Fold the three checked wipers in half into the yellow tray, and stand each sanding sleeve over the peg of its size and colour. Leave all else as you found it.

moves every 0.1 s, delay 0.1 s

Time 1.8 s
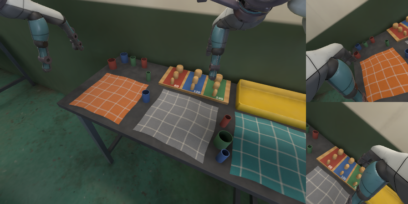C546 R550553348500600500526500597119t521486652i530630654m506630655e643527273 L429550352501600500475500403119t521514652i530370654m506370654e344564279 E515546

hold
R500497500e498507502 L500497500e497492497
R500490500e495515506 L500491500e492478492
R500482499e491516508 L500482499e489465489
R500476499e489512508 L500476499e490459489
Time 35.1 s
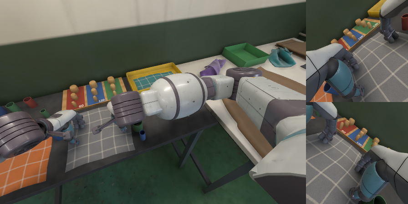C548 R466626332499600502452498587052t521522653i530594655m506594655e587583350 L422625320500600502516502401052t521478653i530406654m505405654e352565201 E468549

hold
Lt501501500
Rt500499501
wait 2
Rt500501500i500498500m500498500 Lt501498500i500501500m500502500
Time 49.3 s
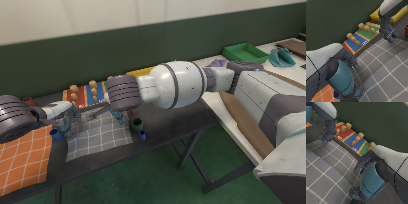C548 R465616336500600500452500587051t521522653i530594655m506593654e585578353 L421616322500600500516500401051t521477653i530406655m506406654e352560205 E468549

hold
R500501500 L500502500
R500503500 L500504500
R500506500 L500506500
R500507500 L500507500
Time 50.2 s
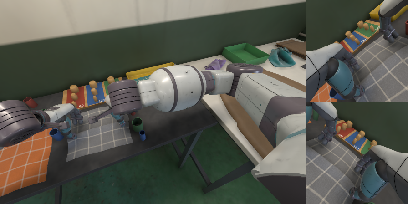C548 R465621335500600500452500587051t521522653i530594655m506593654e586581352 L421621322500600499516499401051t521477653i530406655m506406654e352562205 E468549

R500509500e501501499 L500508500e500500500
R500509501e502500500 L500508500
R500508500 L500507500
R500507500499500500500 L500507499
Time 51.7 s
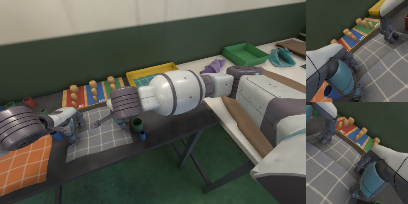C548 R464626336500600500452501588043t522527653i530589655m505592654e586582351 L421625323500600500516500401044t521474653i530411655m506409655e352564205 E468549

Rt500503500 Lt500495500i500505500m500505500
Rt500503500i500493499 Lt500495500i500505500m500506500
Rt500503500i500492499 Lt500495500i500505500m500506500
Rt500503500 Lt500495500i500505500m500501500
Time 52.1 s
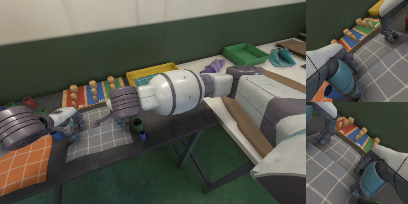C548 R464626336500600499452500588039t522530653i530587655m505593654e586582351 L421625323500600500516500401036t521470654i530416655m506412655e352563205 E468549

Rt500503500i500494500 L500503499t500495500i500505500m500500499
Ri500494500 Lt500495500i500505500
Rt499503500i500493499 Lt500494500i500505500
Ri500491499 Lt500494500i500506500
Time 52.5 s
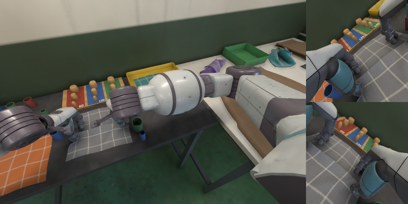C548 R464625336500600500452500588035t522533653i530583656m505593654e586582351 L421625323500600500516500401030t521467654i530421655m506413654e352563205 E468549

Rt500503500i500492499 Lt500493499i500502499
Rt500503500 Lt500493499
R501503499i500492499 Lt500494499
Rt500502500i500492499
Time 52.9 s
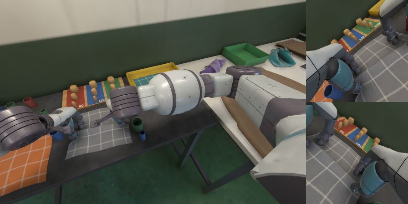C548 R464625336500600499452500588029t521536653i530579655m505593654e586582351 L421625323500600500516500401023t521461653i530422655m506413654e352563205 E468549

Rt500503500i500492499 Lt500495500
Ri499492499 Li500499500
Rt500503500i499491499 Lt501493498i500504499m500502500
Rt500503500i499491499 Lt502481493i499512496m500507498
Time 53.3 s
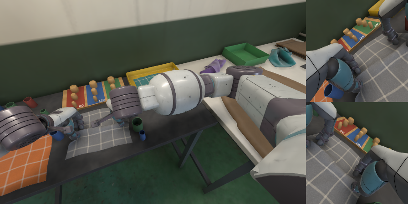C548 R464625336500600499452500588024t522539653i530575656m505593654e586582351 L421625322500600499516499401021t521459654i530422654m506413654e352563205 E468549

Ri500490498 Lt503471488i499519494m500510497
Rt500503500i500489498 Lt503476489i499516494m500510497
Rt500503500i500489498 Lt503481492i500514495
Ri500495499 Lt503481492
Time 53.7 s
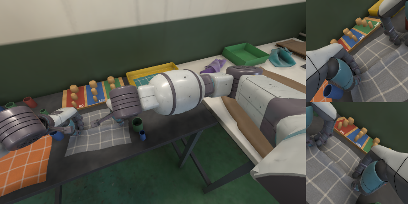C548 R464625336500600499452501588019t522542653i530569656m505593654e586582351 L421626322500600500516500401001t522447650i529428653m506422651e352564205 E468549

Rt499503500i500497498 Li500515495m500501500
Rt499504500 Lt503480491i500516494m500502500
hold
Rt500505500 Li499517494
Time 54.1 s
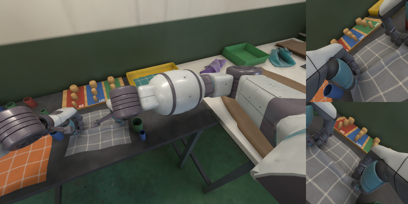C548 R464625336500600499452501588016t522544654i530568655m505593654e586582351 L421625323500600500516500401000t522446650i531428653m506425651e352564205 E468549

Rt500506499i500498499 Lm500501500
Rt500503499i499497499m500499500 Lt503480492
Rt501514495i499490497m500495499 Lm500501500
Rt502525490i499483493m501491498 Lt503479491i500518493m500502500
Rt503530487i499480491m501490497 Lt503479491
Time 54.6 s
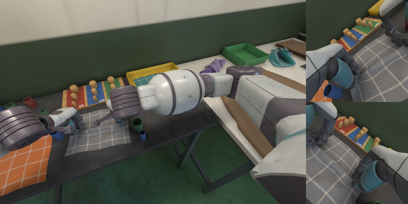C548 R464626336501600499452501588007t522550652i530565654m506589653e586582351 L421625323500600500516500401000t521446650i529428654m506426651e352564205 E468549

Li500519493
Rm500496499 Lt503478491
Rt506520491i501482492
Rt507521491i501481492 Lm500502499
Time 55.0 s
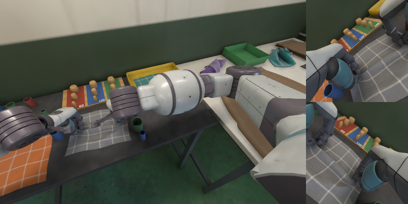C548 R464626336500600499452501587000t518556650i529564654m506583652e586582351 L421625323500600500516500401000t522445651i531428654m506426652e352564205 E468549

Rm500499500 Lt503478490i498520492
Rm500499500
Ri495490496m500498500
Rt505511496i495491496
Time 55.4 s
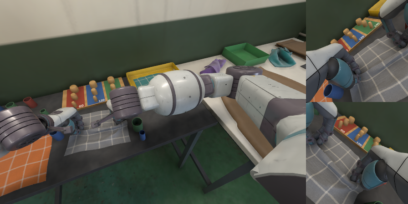C548 R465626336501600499452501588000t519566646i534555651m506582652e586582351 L421625322500600500516500401000t521445651i530428654m506427651e352564205 E468549

hold
Rt506512495i496488494m500498499
Ri496487494m500497500 L499502500
R500499500i497486493 L499500500
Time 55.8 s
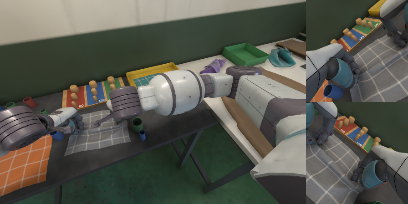C548 R464626335501600499452501587000t514566647i528557653m506581652e586582351 L421625323500600500516500401000t521445651i529428654m506427651e352564205 E468549

R500497501i500485493 L499498500
R500495501t510513495i499485493m500497499 L499496500
R500492500 L500493500
R500491499t508513494 L500491500
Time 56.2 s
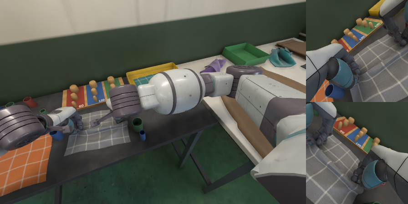C548 R465624335501600499452501587000t516566647i531556653m506580652e586581351 L421623322500600500516500401000t521445651i529427654m506427651e352563204 E468549

R500491500t508514494i497485493m500497499 L500491500
R500491500501500501500 L500491500
R500490500t505487506i499504501m500502502 L500491501
R500491500t505486506i499507502m500499502 L500492501
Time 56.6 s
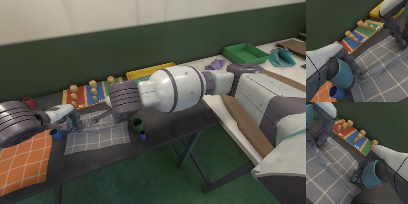C548 R465620335500600500452500588000t516564648i531557653m506579653e586580352 L421619322500600500516500401000t521445651i529427654m506427651e352561205 E468549

R500492500i499507502 L500493500
R500494500m500496500 L500494500
R500496500t507493503m500496500 L500495500
R500498500t506493503m500496501
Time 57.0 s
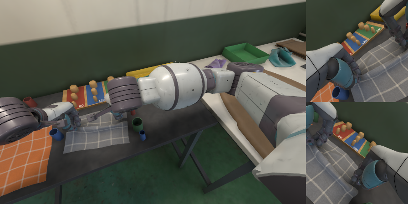C548 R465617335500600500452500587000t514559650i530558653m506577654e585579352 L421617322500600500516500401000t521445651i529427654m506427651e352560205 E468549

Ri501507502m500496501
Rm500495500
Rt505488502i502511502m500494499
R500501499t505484502i502517503m500499499 L500501500
